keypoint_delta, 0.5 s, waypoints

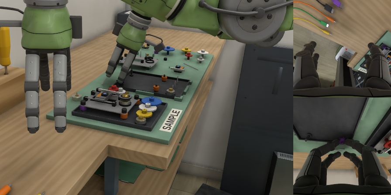R -65 329 908, -34 94 2, -13 -3 -99, 12, tips 18 -13 146, 18 15 146, -18 10 145, -18 -11 145. L -136 232 498, 0 100 0, -15 0 99, 126, tips 18 74 147, 18 -74 147, -18 -74 147, -18 74 147. Base. Camera 374, 2 40 92, 100 -6 0

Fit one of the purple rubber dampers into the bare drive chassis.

R500504500500500504499500495t500498500i500501500m500503500r500497500 L500500500 B500500500
